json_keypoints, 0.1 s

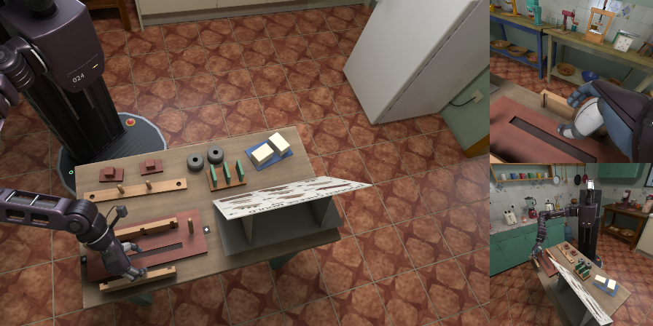R 608 -293 88, 27 37 -89, 80 -60 -1, 40, tips 13 13 104, 19 66 105, 5 66 105, -8 34 56, -17 33 50. Base. Camera 850 -314 986, -20 42 -88, 79 60 11
{"arm": {"points": [575.6, -337.3, 194.3, 583.9, -275.0, 87.8, 631.8, -310.6, 87.4], "thumb": [12.6, 13.4, 104.1], "index": [19.5, 65.6, 105.1], "middle": [5.1, 65.7, 105.4], "ring": [-8.3, 33.8, 55.7], "little": [-17.3, 32.8, 50.1]}, "base": [0.0, 0.0, 0.000]}

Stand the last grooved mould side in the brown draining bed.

{"arm": {"points": [599.6, -356.9, 189.4, 610.4, -295.6, 82.5, 657.2, -332.6, 82.7], "thumb": [12.7, 13.4, 104.1], "middle": [4.4, 66.1, 105.1], "ring": [-8.4, 34.0, 56.0], "little": [-17.8, 32.8, 49.7]}, "base": [0.1, -0.1, 0.000]}
